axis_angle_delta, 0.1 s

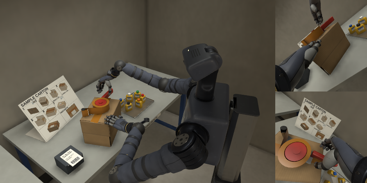R 681 -311 267, 0 21 -98, 100 -9 -2, 60, tips 15 9 124, 21 85 125, 4 84 125, -12 85 122, -27 87 109. L 511 -130 136, 41 -19 -89, -81 37 -45, 30, tips 56 -104 74, 27 -143 97, 4 -154 102, -18 -145 97, -40 -123 85. Base. Camera 44 827 1088, 28 -79 -54, -95 -32 -2

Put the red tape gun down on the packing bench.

right position: 0.6 0.0 -3.2; rotation: -0.02 0.28 -0.96 2.1; gripper: 6.0; thumb: 0.0 0.0 0.0; index: 0.0 0.0 0.0; middle: 0.0 0.0 0.0; ring: 0.0 0.0 0.0; little: 0.0 0.0 0.0
left position: 0.0 0.1 -0.6; rotation: 0.37 0.93 0.03 1.5; gripper: 1.5; thumb: 0.0 0.0 0.0; index: 0.0 0.2 0.3; middle: 0.0 0.5 0.6; ring: 0.1 0.2 0.3; little: 0.0 0.1 0.0
base: 0.0 0.0 0.0
